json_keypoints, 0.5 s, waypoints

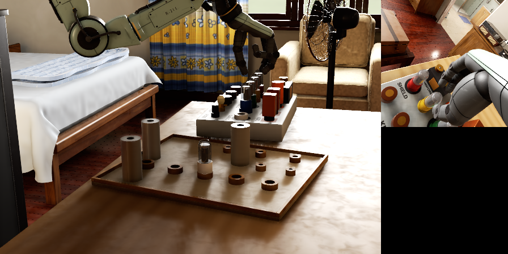R 609 285 145, 3 1 -100, 84 53 3, 37, tips 19 28 148, 30 84 150, 8 84 150, -13 48 78. Camera 911 -1252 433, -29 91 -28, 95 30 -2
{"arm": {"points": [605.5, 283.3, 265.2, 584.7, 269.2, 144.4, 633.1, 299.8, 146.1], "thumb": [19.5, 27.7, 148.3], "index": [30.5, 84.5, 149.6], "middle": [8.0, 83.6, 149.9], "ring": [-13.3, 48.2, 78.0]}}

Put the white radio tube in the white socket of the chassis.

{"arm": {"points": [606.3, 200.5, 322.0, 582.9, 189.9, 201.4, 634.6, 213.1, 202.6], "thumb": [19.7, 27.8, 148.4], "index": [30.4, 84.2, 149.6], "middle": [7.5, 84.1, 149.8], "ring": [-13.3, 48.4, 79.1]}}
